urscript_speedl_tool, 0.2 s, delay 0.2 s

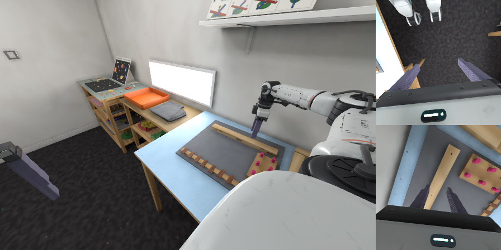R 379 449 567, 0 100 0, -39 0 -92, 56. L -331 264 84, 0 100 0, -71 0 -71, 128. Base. Head -45 35. Camera 1352, 0 57 82, 100 0 0

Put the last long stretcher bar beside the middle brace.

speedl(in_tool([-0.162, -0.018, 0.008, 0.01, -0.01, 0.50]), a=5) # right
rq_move(143) # right
speedl(in_tool([0.000, 0.000, 0.000, 0.00, 0.00, 0.00]), a=5) # left
rq_move(0) # left
set_base([0.000, 0.000, 0.00])
set_head([0.00, 0.00])
